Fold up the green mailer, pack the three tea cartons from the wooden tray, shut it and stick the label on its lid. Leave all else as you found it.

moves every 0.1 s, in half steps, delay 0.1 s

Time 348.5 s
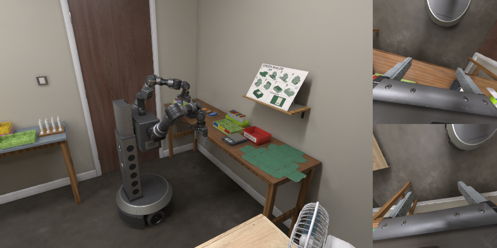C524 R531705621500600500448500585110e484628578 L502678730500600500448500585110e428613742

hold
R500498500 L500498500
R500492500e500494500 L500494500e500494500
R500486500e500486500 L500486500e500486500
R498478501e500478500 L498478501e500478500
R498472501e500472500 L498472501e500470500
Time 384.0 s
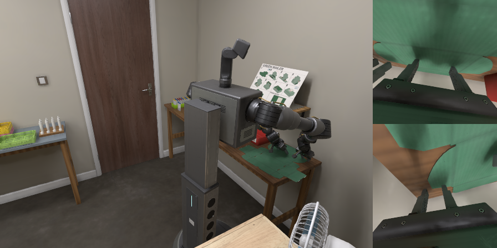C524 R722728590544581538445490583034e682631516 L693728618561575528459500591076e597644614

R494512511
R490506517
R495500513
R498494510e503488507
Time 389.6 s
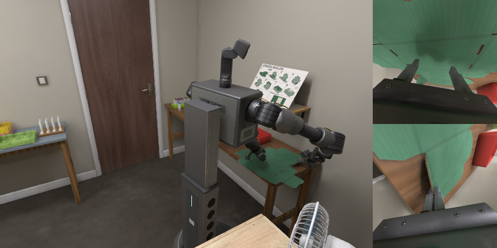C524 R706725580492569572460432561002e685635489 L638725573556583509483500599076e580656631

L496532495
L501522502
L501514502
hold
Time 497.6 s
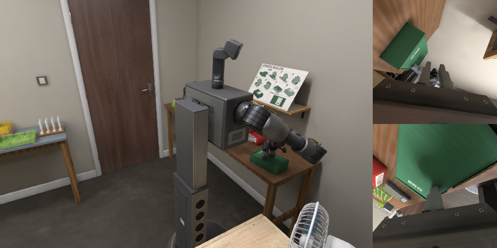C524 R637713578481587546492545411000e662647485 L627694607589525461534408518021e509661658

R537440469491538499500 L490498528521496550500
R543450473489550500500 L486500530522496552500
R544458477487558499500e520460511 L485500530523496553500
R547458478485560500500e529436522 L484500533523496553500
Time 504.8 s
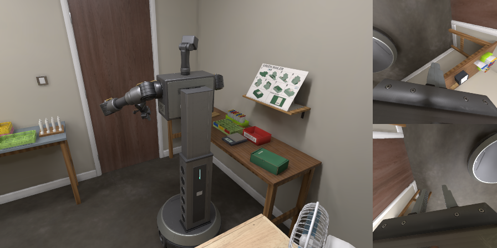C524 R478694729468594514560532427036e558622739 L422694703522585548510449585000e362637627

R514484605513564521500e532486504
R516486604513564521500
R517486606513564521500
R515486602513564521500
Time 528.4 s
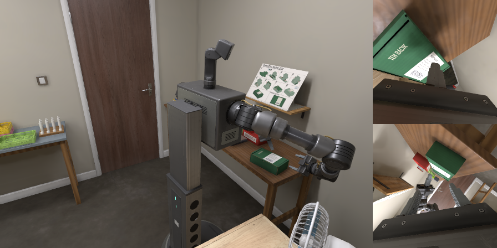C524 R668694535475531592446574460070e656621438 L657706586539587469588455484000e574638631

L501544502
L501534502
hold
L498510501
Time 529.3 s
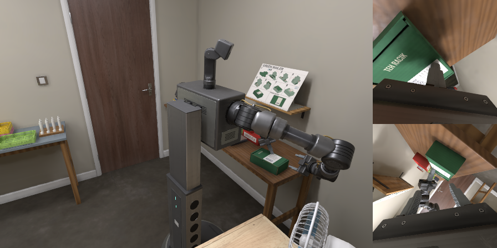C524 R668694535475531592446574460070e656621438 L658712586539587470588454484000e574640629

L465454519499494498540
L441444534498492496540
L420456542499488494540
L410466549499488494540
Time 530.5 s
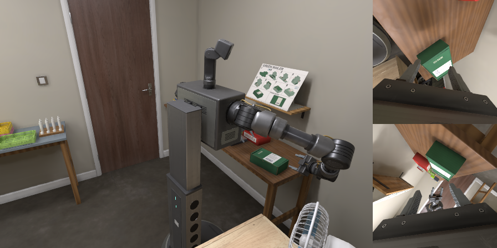C524 R668693535475531592446574460070e656621438 L617693608554582478584446502070e534642664

hold
hold
hold
hold
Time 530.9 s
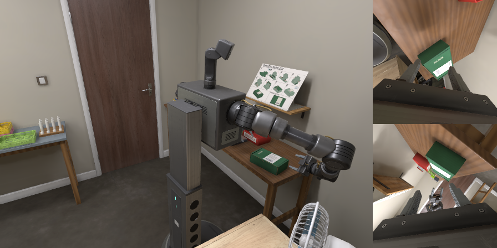C524 R668694535475531592446574460070e656621438 L617694608553582478584446502070e534642664

hold
hold
hold
L500500500
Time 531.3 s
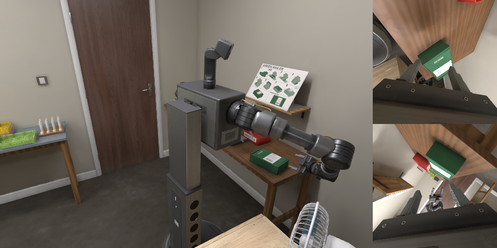C524 R668694535475531592446574460070e656620438 L617694608553582478584446502070e534642664

hold
hold
hold
hold
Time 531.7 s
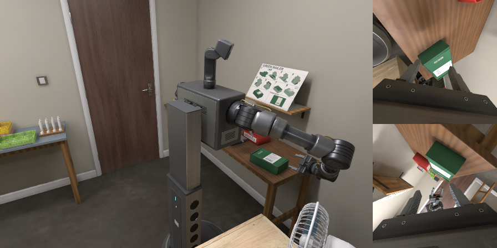C524 R668694535475531592446574460070e656620438 L617694608553582478584446502070e534642664

hold
hold
hold
hold
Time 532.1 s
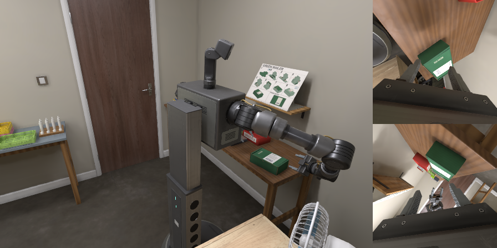C524 R668694535475531592446574460070e656620438 L617694608553582478584446502070e534642664

done
